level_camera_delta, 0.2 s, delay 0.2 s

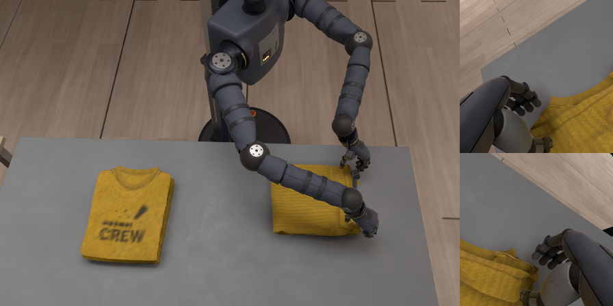R 386 1312 434, -17 99 4, 96 17 -22, 47, tips 15 16 124, 21 78 125, 4 77 126, -13 78 122, -28 80 109. L 396 1311 644, -19 97 -16, -98 -18 8, 47, tips 15 -16 124, 21 -78 125, 4 -78 125, -13 -79 122, -27 -80 109. Base. Camera 2179, -3 88 48, 100 4 0

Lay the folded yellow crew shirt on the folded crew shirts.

R508520500500500501502t500499500i500501500m500501500r500501500l500502500 L509520500507500500502t500501500i500499500m500499500r500499500l500499500 B500500500
